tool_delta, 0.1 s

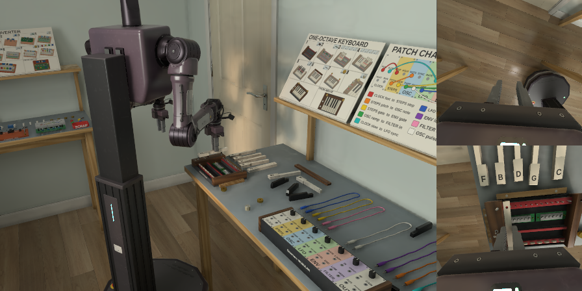R -42 710 1762, 0 100 0, 43 0 -90, 12. L -357 747 2175, 0 100 0, 62 0 -78, 31. Base. Camera 804, -1 37 93, 100 4 0

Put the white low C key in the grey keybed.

R492493513500500500488 L500500500 B500500500
